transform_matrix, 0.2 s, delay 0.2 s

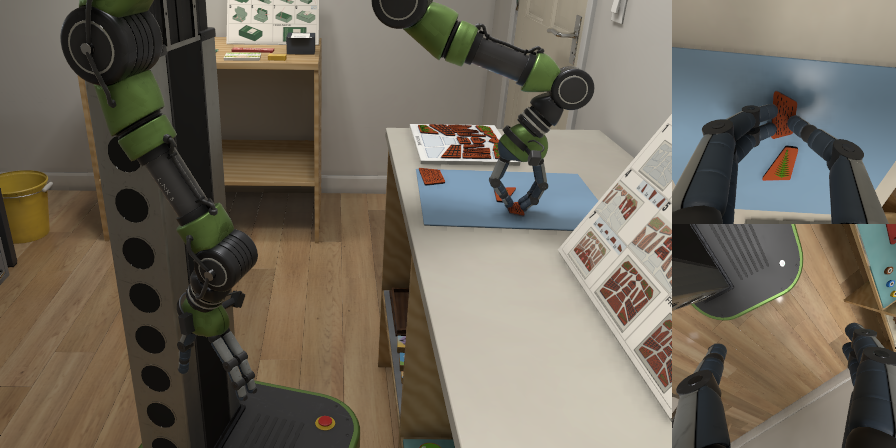R 58 -219 650, 12 -9 -99, 94 -32 14, 126, tips 0 -75 146, 12 74 147, -12 74 147. L 516 211 851, 1 0 -100, -98 -20 -1, 11, tips 0 13 144, 12 -15 146, -12 -15 146. Base. Camera 477 -991 1347, -24 87 -43, 96 27 1
right matrix: 0.326 0.938 0.117 0.058 0.944 -0.318 -0.088 -0.219 -0.046 0.139 -0.989 0.650; gripper: 0.126; thumb: 0.000 -0.075 0.146; index: 0.012 0.074 0.147; middle: -0.012 0.074 0.147
left matrix: 0.197 -0.980 0.012 0.516 -0.980 -0.197 -0.004 0.211 0.006 -0.011 -1.000 0.851; gripper: 0.011; thumb: 0.000 0.013 0.144; index: 0.012 -0.015 0.146; middle: -0.012 -0.015 0.146
base: 0.000 0.000 0.000

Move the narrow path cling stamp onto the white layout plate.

right matrix: 0.326 0.938 0.117 0.058 0.944 -0.318 -0.088 -0.219 -0.045 0.139 -0.989 0.650
left matrix: 0.471 -0.854 0.220 0.499 -0.877 -0.480 0.016 0.250 0.091 -0.200 -0.975 0.888; gripper: 0.000; thumb: 0.000 0.003 0.140; index: 0.012 -0.007 0.143; middle: -0.012 -0.006 0.143
